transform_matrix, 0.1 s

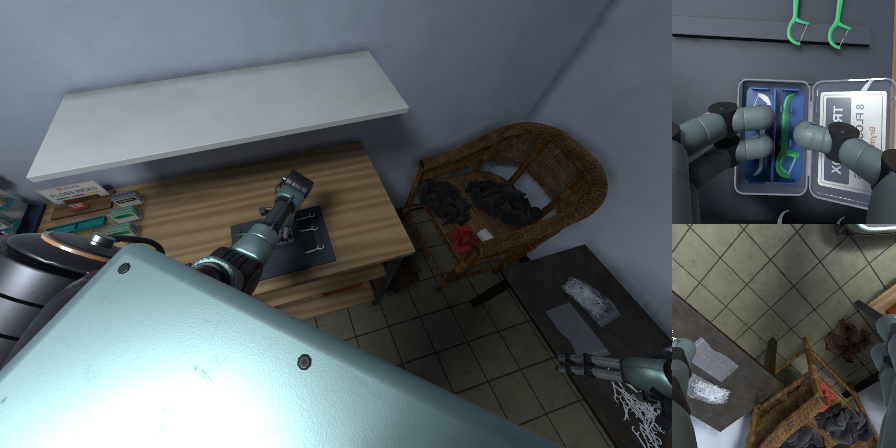R 347 -477 193, 0 0 -100, 0 100 0, 126, tips 0 -75 146, 12 74 147, -12 74 147. L 436 400 49, -30 34 -89, 77 64 -1, 12, tips 0 15 130, 12 -14 130, -12 -14 131. Base. Head 24 58. Camera 116 27 818, 48 22 -85, 41 -91 0
right matrix: -1.000 -0.001 -0.003 0.347 -0.001 1.000 0.002 -0.477 0.003 0.002 -1.000 0.193; gripper: 0.126; thumb: 0.000 -0.075 0.146; index: 0.012 0.074 0.147; middle: -0.012 0.074 0.147
left matrix: -0.572 0.765 -0.296 0.436 0.683 0.644 0.344 0.400 0.453 -0.006 -0.891 0.049; gripper: 0.012; thumb: 0.000 0.015 0.130; index: 0.012 -0.014 0.130; middle: -0.012 -0.014 0.131
base: 0.000 0.000 0.000
head: 0.419 1.012

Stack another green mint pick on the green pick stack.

left matrix: -0.572 0.765 -0.297 0.436 0.683 0.644 0.344 0.400 0.454 -0.006 -0.891 0.054; gripper: 0.013; middle: -0.012 -0.015 0.131
